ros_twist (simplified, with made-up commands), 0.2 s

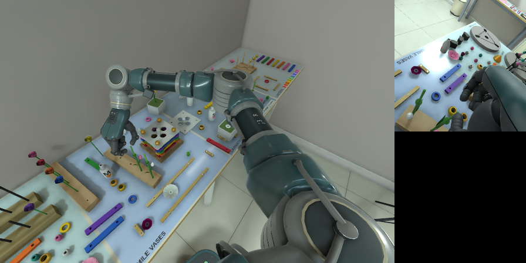R 504 -37 184, -17 -3 -98, -52 85 7, 10, tips 18 29 106, 18 65 108, 6 44 74, -10 40 66, -21 39 60. Base. Head -34 49. Camera 119 -47 628, 54 -37 -75, -56 -83 0

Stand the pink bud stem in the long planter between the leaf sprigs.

twist: {linear: {x: -0.002, y: -0.003, z: -0.167}, angular: {x: 0.00, y: 0.02, z: 0.04}}
gripper: {position: 0.010}
thumb: {thumb_x: 0.000, thumb_y: 0.000, thumb_z: 0.000}
index: {index_x: 0.000, index_y: 0.000, index_z: 0.000}
middle: {middle_x: 0.000, middle_y: 0.000, middle_z: 0.000}
ring: {ring_x: 0.000, ring_y: 0.000, ring_z: 0.000}
little: {little_x: 0.000, little_y: 0.000, little_z: 0.000}
cmd_vel: {linear: {x: 0.000, y: 0.000}, angular: {z: 0.00}}
head: {pan: 0.00, tilt: 0.00}
